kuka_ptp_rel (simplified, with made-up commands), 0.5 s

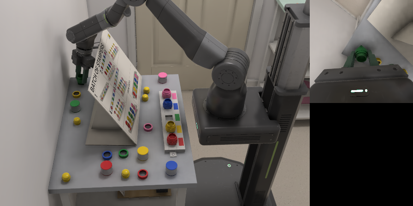R joints 23 61 62 17 51 -74, 650 -261 28, 20 17 -97, -65 76 0, 39. Torso joints 469. Base. Camera 385 1047 1013, -4 -75 -66, -100 5 0

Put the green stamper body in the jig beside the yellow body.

PTP_REL {A1 0.15, A2 -5.67, A3 0.33, A4 -1.11, A5 5.14, A6 1.75}
GRIP(33.3)
